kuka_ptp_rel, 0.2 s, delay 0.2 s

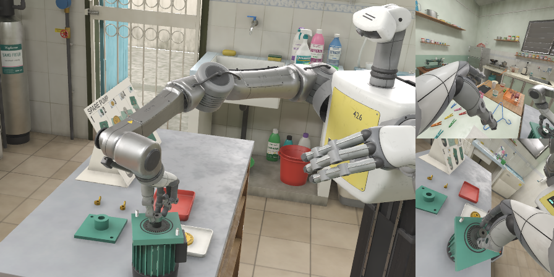R joints 100 10 -107 36 -62 113 -8, 630 10 179, 0 0 -100, -67 -74 0, 27, tips 15 29 135, 26 72 136, 6 72 135, -11 44 71. L joints 13 64 56 122 -96 90 -124, 434 415 489, 53 -57 -62, -84 -43 -32, 104, tips 9 10 133, 25 -112 135, 7 -113 135, -11 -113 131. Torso joints 734. Base. Camera 856 1054 818, -29 -88 -38, -96 29 6

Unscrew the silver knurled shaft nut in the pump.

R: PTP_REL {A1 -3.14, A2 4.40, A3 4.90, A4 3.13, A5 6.25, A6 -5.52, A7 21.52}
R: GRIP(26.8)
